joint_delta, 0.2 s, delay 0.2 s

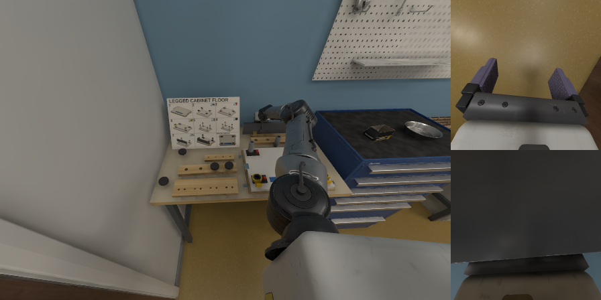R joints 84 109 -131 46 -73 16 -154, 12 -1004 916, 10 -70 -71, 99 14 0, 46. L joints 25 -11 138 48 6 9 139, 77 361 392, -31 44 -84, 93 31 -19, 94. Torso joints 337. Base. Head -85 44. Camera 167 -82 1490, 6 -72 -69, -100 -9 0

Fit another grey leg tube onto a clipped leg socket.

R515496481494505497496500 B500500500 E501500
